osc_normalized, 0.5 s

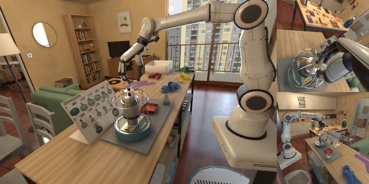R 640 -72 1181, -2 -1 -100, 90 44 -3, 36, tips 22 38 176, 33 94 178, 9 95 177, -14 57 94, -31 56 85. Camera 455 656 1426, 20 -89 -40, -98 -18 -8

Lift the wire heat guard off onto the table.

[0.146, 0.087, 0.009, 0.000, -0.014, 0.022, 0.47, 0.000, 0.000, 0.000, 0.000, 0.000, 0.000, 0.000, 0.000, 0.000, 0.000, 0.000, 0.000, 0.000, 0.000, 0.000]
